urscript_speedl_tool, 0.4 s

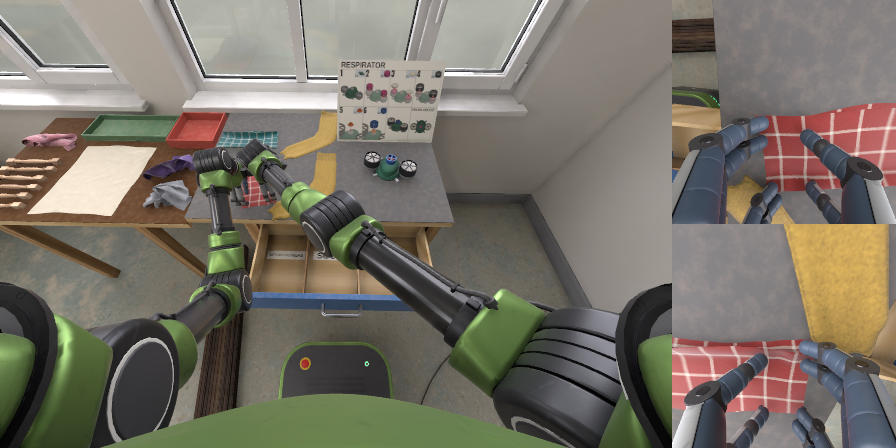R -244 678 570, 0 100 -2, 34 -2 -94, 34, tips 0 -26 145, 12 25 147, -12 25 147. L -330 676 550, -1 100 -2, 0 2 100, 34, tips 0 26 145, 12 -25 147, -12 -25 147. Base. Head 0 57. Camera 1464, 0 84 54, 100 0 0

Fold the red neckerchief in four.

speedl(in_tool([-0.001, 0.000, 0.003, 0.00, 0.00, 0.00]), a=5) # right
rq_move(184) # right
set_thumb([0.000, 0.000, 0.000]) # right
set_index([0.000, 0.000, 0.000]) # right
set_middle([0.000, 0.000, 0.000]) # right
speedl(in_tool([0.000, 0.000, 0.002, 0.01, -0.01, 0.00]), a=5) # left
rq_move(186) # left
set_thumb([0.000, 0.000, 0.000]) # left
set_index([0.000, 0.000, 0.000]) # left
set_middle([0.000, 0.000, 0.000]) # left
set_base([0.000, 0.000, 0.000])
set_head([0.00, 0.00])
